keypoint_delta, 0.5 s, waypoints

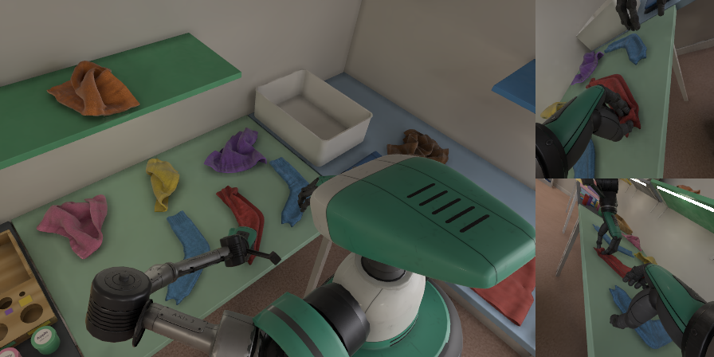R 230 940 776, -31 95 -6, -94 -32 -14, 71, tips 15 4 124, 21 89 125, 4 89 125, -13 90 122, -27 91 108. L 29 999 643, 2 100 7, -20 8 -98, 15, tips 16 -33 123, 21 -62 125, 4 -65 125, -12 -60 122, -28 -62 109. Base. Camera 1015, 6 72 69, 100 -9 0

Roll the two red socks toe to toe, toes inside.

R498499500499499500507504500t500500500i500500500m500500500r500500500l500500500 L510502484499501494502501502t500500500i500501500m500500500r500500500l500500500
